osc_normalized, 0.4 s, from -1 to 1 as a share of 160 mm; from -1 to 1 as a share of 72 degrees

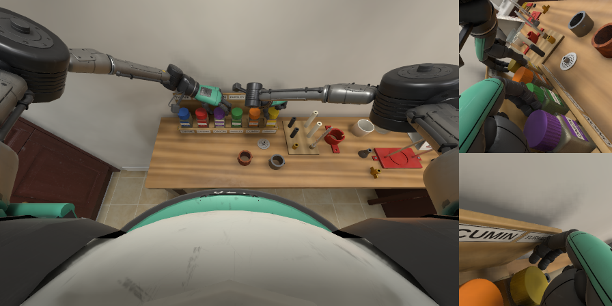R 525 -190 918, 1 -28 -96, 71 -67 21, 54, tips 16 11 125, 24 81 125, 6 81 126, -10 41 61, -22 39 55. L 521 45 918, 17 -24 -96, 18 96 -21, 54, tips 15 -12 124, 24 -81 125, 6 -82 125, -10 -40 62, -22 -39 56. Base. Head 0 63. Camera 69 0 1433, 44 0 -90, 0 -100 0

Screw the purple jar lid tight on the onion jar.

[-0.015, 0.007, 0.017, -0.011, -0.037, 0.433, -0.12, 0.000, 0.000, 0.000, 0.000, 0.000, 0.000, 0.000, 0.000, 0.000, 0.001, 0.000, 0.018, 0.004, 0.000, 0.016, -0.005, 0.007, 0.024, -0.007, -0.004, 0.435, -0.11, 0.000, 0.000, 0.000, 0.000, 0.000, 0.000, 0.000, 0.000, 0.000, 0.001, 0.000, 0.008, 0.000, -0.001, 0.006, 0.000, 0.000, 0.000, 0.000, 0.000]
